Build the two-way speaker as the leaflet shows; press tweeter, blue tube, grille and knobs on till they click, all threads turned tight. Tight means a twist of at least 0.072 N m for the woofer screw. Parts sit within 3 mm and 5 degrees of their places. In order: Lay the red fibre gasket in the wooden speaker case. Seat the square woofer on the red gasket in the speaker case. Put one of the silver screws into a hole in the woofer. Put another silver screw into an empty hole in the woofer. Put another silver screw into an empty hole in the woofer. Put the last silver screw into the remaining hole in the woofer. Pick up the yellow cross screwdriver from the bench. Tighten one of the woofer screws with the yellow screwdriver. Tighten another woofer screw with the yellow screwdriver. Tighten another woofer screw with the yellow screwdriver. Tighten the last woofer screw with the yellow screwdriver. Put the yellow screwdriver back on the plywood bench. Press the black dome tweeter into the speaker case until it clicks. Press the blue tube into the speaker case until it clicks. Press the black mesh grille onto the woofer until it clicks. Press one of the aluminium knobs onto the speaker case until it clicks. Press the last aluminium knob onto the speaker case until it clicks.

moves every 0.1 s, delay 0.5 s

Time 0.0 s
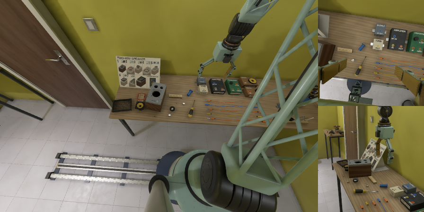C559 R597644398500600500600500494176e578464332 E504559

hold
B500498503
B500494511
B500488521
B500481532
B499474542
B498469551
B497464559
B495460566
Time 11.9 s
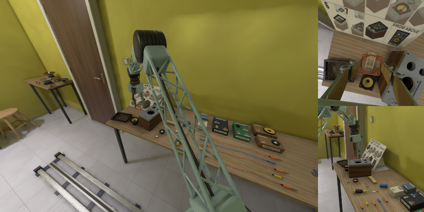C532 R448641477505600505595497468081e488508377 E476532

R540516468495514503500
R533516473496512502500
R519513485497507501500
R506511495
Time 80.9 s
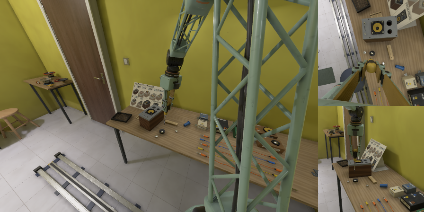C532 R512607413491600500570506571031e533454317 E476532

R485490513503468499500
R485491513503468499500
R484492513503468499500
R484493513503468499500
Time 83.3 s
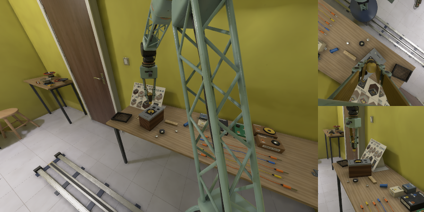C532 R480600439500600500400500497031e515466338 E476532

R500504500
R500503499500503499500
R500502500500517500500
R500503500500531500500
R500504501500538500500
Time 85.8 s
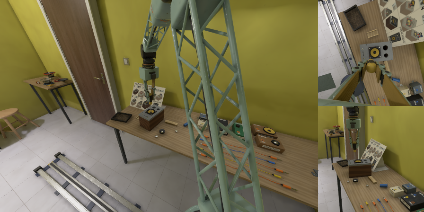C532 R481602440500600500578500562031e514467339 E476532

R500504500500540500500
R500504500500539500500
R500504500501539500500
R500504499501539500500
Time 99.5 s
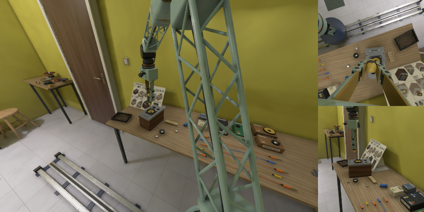C532 R480603440500600500439500579031e514467339 E476532

R501503501500540501500
R500503500500540500500
R500503500500540500500
R500503500500540500500
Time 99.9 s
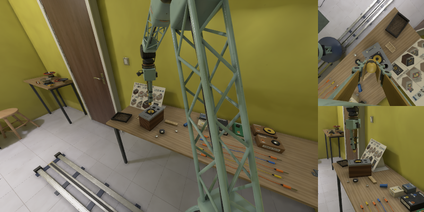C532 R480603440501600500486500599031e514467339 E476532

R501503500500540500500
R501503500500540500500
R501503500500540500500
R501503500500540500500
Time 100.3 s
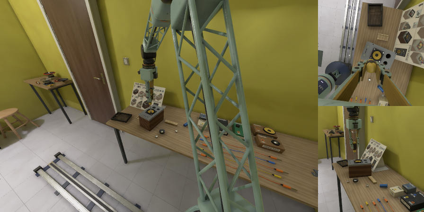C532 R480603441500600500545500589031e514467339 E476532

R500503500500540500500
R500503499501540500500
R500503500500540500500
R500503500500540500500
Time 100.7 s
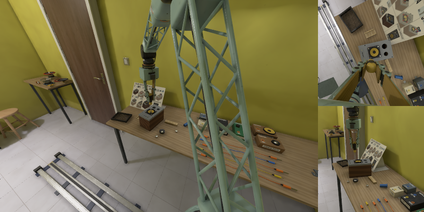C532 R481603441500600500588500547031e514467339 E476532

R500503500500540500500
R500503499501540500500
R500503499501540500500
R500503500500540500500
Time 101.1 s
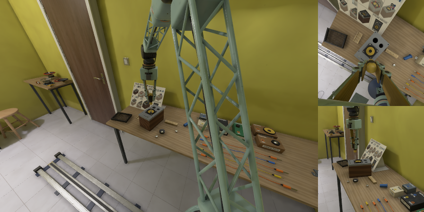C532 R481603440500600500599500488031e514467339 E476532

R500503500500540500500
R500503499501540500500
R500503499501540500500
R500503500501540500500
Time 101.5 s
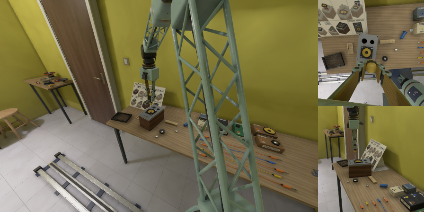C532 R481603440500600500574500433031e514467339 E476532

R500503500500540500500
R499503500501540500500
R499503500501540500500
R499503500500540500500
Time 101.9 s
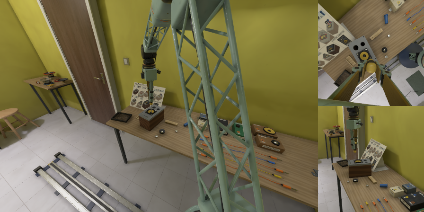C532 R481603440500600500522500402031e515467339 E476532

R499503500500540500500
R500503500501529500500
R500503500501513500500
R500503500
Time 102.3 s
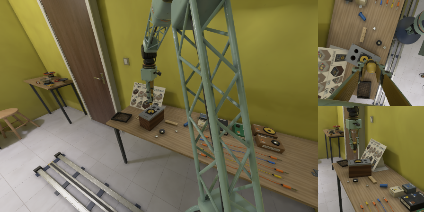C532 R481603440500600500462500407031e515467339 E476532

hold
hold
R500501500
R500497500
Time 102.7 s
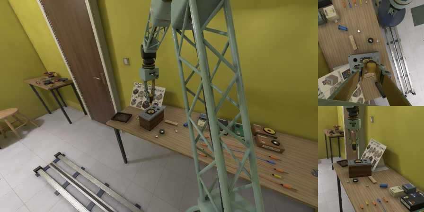C532 R481603440500600500420500440031e515467339 E476532

R500495500
R500496500
R500499500500489500500
R500500500500473500500
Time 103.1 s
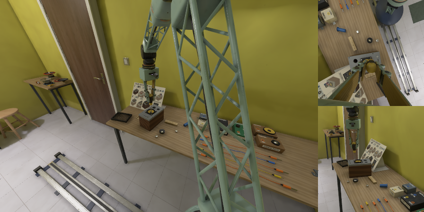C532 R481603439500600500418500443031e515467339 E476532

R501500500500464500500
R501500500500461499500
R501499500500461499500
R500499500500461500500
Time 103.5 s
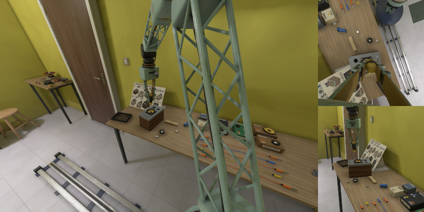C532 R481601439500600500418500443031e515466338 E476532

R501500501500461500500
R501500501500461500500
R500500501499461500500
R500500501500461500500
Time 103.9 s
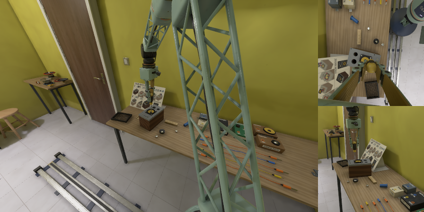C532 R481602439500600500456500410031e515466338 E476532

R500500501500461500500
R500499500500461500500
R500500501500461500500
R500500501500460499500
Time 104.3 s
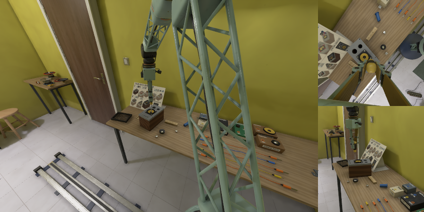C532 R481602440500600501515501401031e515466338 E476532

R500500501500461499500
R499500500500461500500
R499500500500461500500
R500499501500461500500
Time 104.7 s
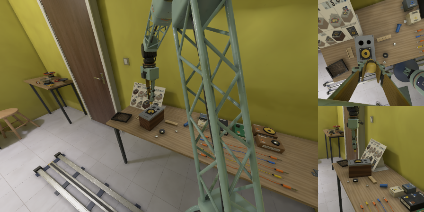C532 R481601440500600500569500427031e515467338 E476532

R500499501500461500500
R499500500500461500500
R499500500500460500500
R499500500500461500500
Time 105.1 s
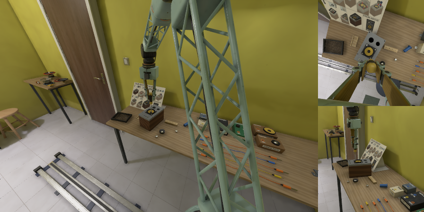C532 R481602440500600500598500481031e515467339 E476532

R499500500500461500500
R499500500500461500500
R500500500500461500500
R500499500500461500500
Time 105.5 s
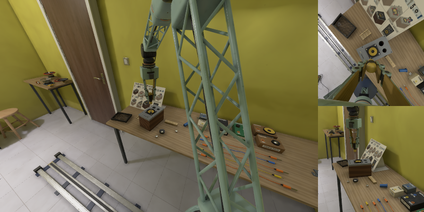C532 R481601440500600500592500540031e515467339 E476532

R499499499500461500500
R499500499500461500500
R500500500500460500500
R500500500500461500500
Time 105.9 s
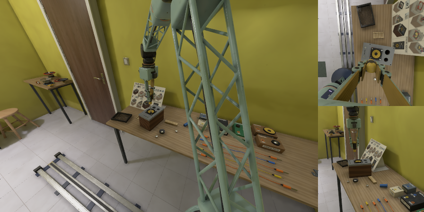C532 R480602440500600500552500586031e514467339 E476532

R500500499500461500500
R500500499500468500500
R500501499500484500500
R500503500
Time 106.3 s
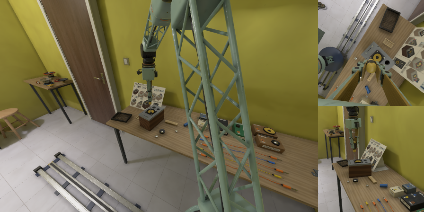C532 R480601440500600500493500600031e514467339 E476532

R500505500
R500505500500508500500
R500503500500523500500
R500503501500535500500
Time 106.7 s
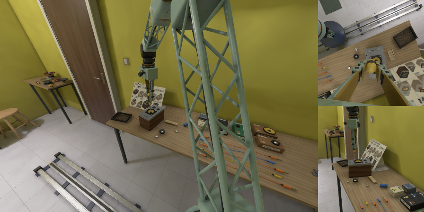C532 R480602440500600500441500581031e514467339 E476532

R500503501500540500500
R501503501500540500500
R501503500500540500500
R501503500500540501500
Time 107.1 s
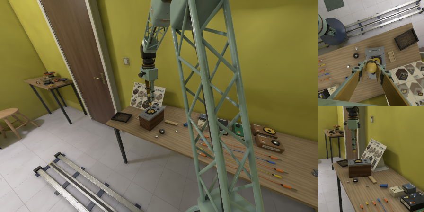C532 R480603440500600500442500581031e514467339 E476532

R500503500500540500500
R500503501500540500500
R500503501500540500500
R501503500500540501500
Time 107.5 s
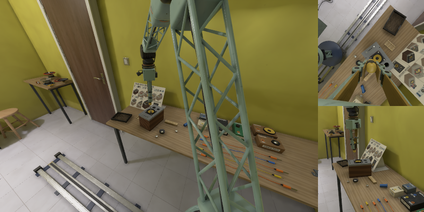C532 R480603440500600500495500600031e514467340 E476532

R501503500500540501500
R501503500500540500500
R500503500500540500500
R500503499501540500500
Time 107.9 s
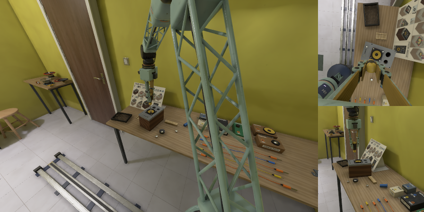C532 R480603441501600500553500585031e514467340 E476532

R500503499501540500500
R500503500500540500500
R501503500500541501500
R501503500500541501500
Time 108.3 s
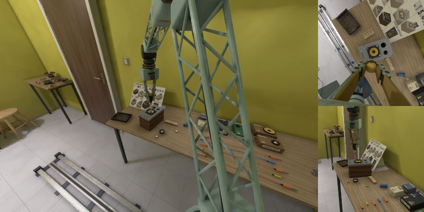C532 R481603441500600500592500539031e514467340 E476532

R500503499501540500500
R499503500500539500500
R500503499500540500500
R500503499500540501500
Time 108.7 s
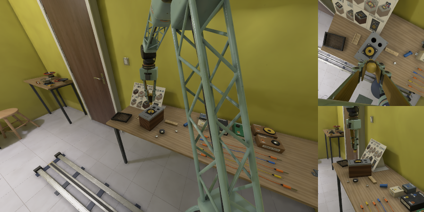C532 R481603440501600500598499479031e514467339 E476532

R500503499501540500500
R499503499500540500500
R499503500500540500500
R500503500500540500500
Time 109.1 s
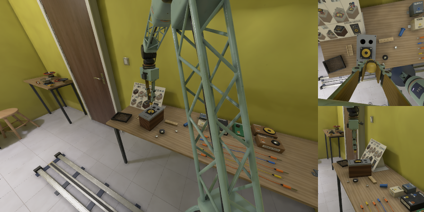C532 R481603440501600500568500427031e515467339 E476532

R500503500501540500500
R500503500501540500500
R499503500500540500500
R499503500500540500500
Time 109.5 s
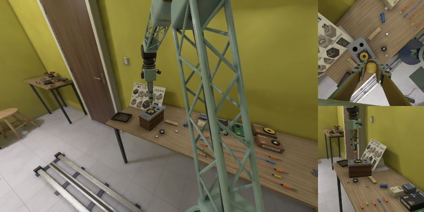C532 R481603440500600500513500401031e515467339 E476532

R499503500501535500500
R500503500501520500500
R500503500
hold
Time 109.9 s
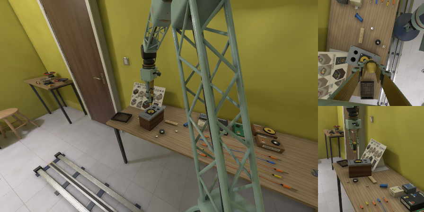C532 R481603440500600500454500411031e515467339 E476532

hold
R500499500
R500496500
R500495500
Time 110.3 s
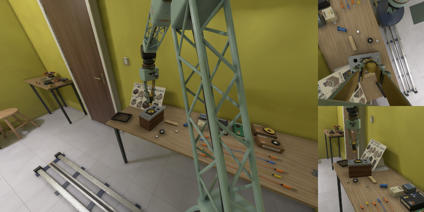C532 R481603439500600500419500442031e514467339 E476532

R500497500500498500500
R500499500500483500500
R501500500500468500500
R501500500500462500500
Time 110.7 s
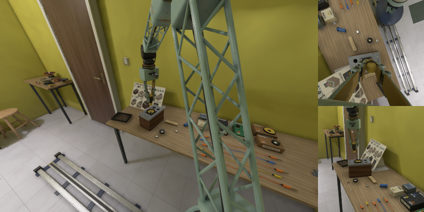C532 R481603439500600500418500442031e515467338 E476532

R501500500500461500500
R501500500500461500500
R501500501500461500500
R500500501500461500500
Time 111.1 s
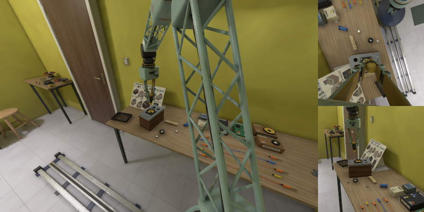C532 R481602439500600500425500434031e515466338 E476532

R500499500500461499500
R500499500500461499500
R500500501500461500500
R500500501500461500500
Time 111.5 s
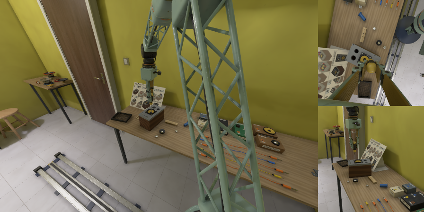C532 R481602439500600500476500403031e515466338 E476532

R500500501500461500500
R500500501500461500500
R500500501500461500500
R500499500500461500500
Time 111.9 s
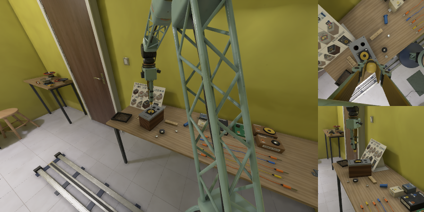C532 R481601440500600500536500407031e515466338 E476532

R500499500500460500500
R499500501500460500500
R499500501500461499500
R499500500500461499500
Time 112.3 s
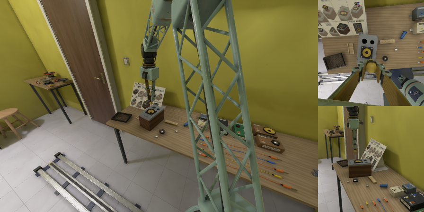C532 R481602440500600500583500444031e515467338 E476532

R499500500500461500500
R500500501500461500500
R500500500500461500500
R499500500500461500500
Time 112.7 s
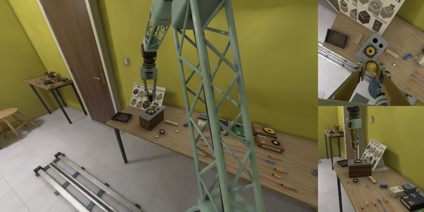C532 R481602440500600500600500502031e515467339 E476532

R499500500500461500500
R499500500500461500500
R499499499500461500500
R500499499500461500500
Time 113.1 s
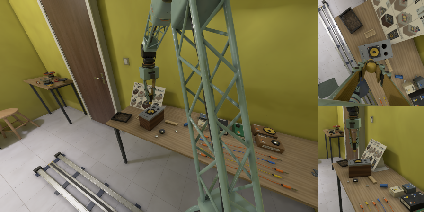C532 R481602441500600500581500559031e514467339 E476532

R500500500500461500500
R500500500500461500500
R500500499500461500500
R500500499500462500500
